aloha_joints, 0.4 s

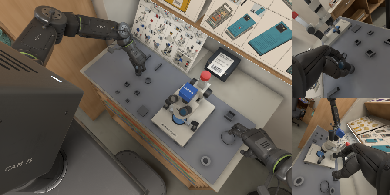R joints 113 84 -133 121 129 -33 -61, 407 -232 269, 9 25 -96, 37 89 26, 52, tips 13 7 104, 20 72 105, 5 72 105, -9 34 55, -18 33 50. L joints 66 51 -105 68 -45 50 79, 482 284 56, 0 0 -100, -1 100 0, 23, tips 13 -19 104, 20 -55 105, 5 -55 105, -8 -33 50, -18 -33 46. Torso joints 846. Base. Camera 144 -141 883, 28 32 -91, 68 -73 -5
[1.148, 0.891, -1.834, 1.184, -0.778, 0.864, 1.378, 0.29, 0.013, -0.019, 0.104, 0.020, -0.055, 0.105, 0.005, -0.055, 0.105, -0.008, -0.033, 0.050, -0.018, -0.033, 0.046, 1.976, 1.460, -2.317, 2.114, 2.249, -0.571, -1.070, 0.65, 0.013, 0.007, 0.104, 0.020, 0.072, 0.105, 0.005, 0.072, 0.105, -0.009, 0.034, 0.055, -0.018, 0.033, 0.050, 0.846, 0.000, 0.000, 0.000]

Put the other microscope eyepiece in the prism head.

[1.320, 0.967, -1.924, 1.413, -0.970, 0.833, 1.544, 0.11, 0.014, -0.034, 0.101, 0.019, -0.048, 0.103, 0.005, -0.047, 0.102, -0.008, -0.034, 0.048, -0.018, -0.034, 0.044, 1.975, 1.461, -2.317, 2.114, 2.249, -0.571, -1.071, 0.65, 0.013, 0.007, 0.104, 0.020, 0.072, 0.105, 0.005, 0.072, 0.105, -0.009, 0.034, 0.055, -0.018, 0.033, 0.050, 0.846, 0.000, 0.000, 0.000]
